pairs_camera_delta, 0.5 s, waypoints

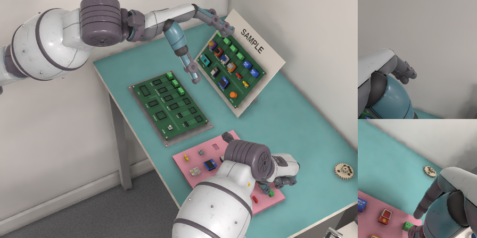R 254 183 1299, 0 64 77, 92 -30 24, 5, tips 21 40 153, 23 77 155, 9 54 93. L 70 -148 1061, 70 63 34, -51 78 -37, 119, tips 21 14 152, 30 -130 154, 6 -130 154. Base. Camera 1988, 0 -64 -77

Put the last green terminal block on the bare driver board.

R: position x=-1 y=+13 z=+17 rotation rx=+0.5 ry=-0.3 rz=-0.4 grip=+1 thumb thumb_x=+0 thumb_y=+0 thumb_z=+0 index index_x=+0 index_y=+0 index_z=+0 middle middle_x=+0 middle_y=+0 middle_z=-1 | L: position x=+0 y=+0 z=+0 thumb thumb_x=+0 thumb_y=+0 thumb_z=+0 index index_x=+0 index_y=+0 index_z=+0 middle middle_x=+0 middle_y=+0 middle_z=+0 | base forward=+0 left=+0 turn_left=+0.0
